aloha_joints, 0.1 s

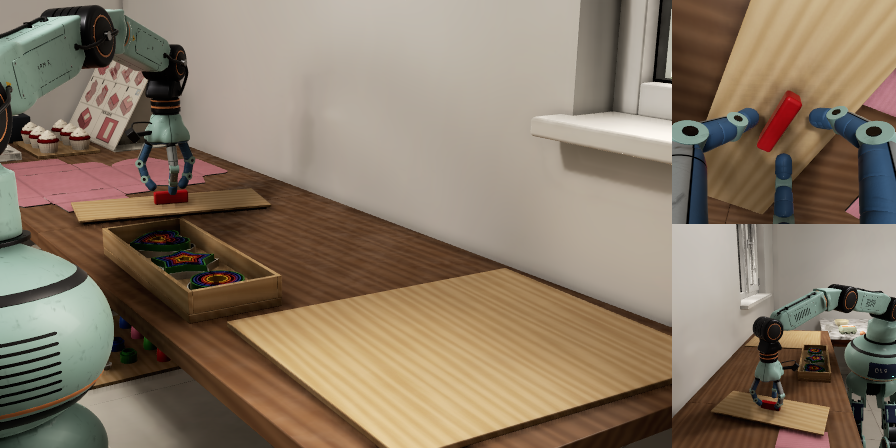R joints 46 68 36 5 72 -35, 476 -504 892, -1 0 -100, 98 -20 -1, 54, tips 0 -35 146, 30 18 146, -30 17 146. Torso joints 291. Base. Camera -1316 234 1325, 81 -52 -26, -54 -84 0
[0.796, 1.181, 0.621, 0.088, 1.262, -0.618, 0.38, 0.000, -0.035, 0.146, 0.030, 0.018, 0.146, -0.030, 0.017, 0.146, 0.291, 0.000, 0.000, 0.000]

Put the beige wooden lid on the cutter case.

[0.794, 1.200, 0.625, 0.089, 1.238, -0.619, 0.38, 0.000, -0.035, 0.146, 0.031, 0.018, 0.146, -0.031, 0.017, 0.146, 0.291, 0.000, 0.000, 0.000]
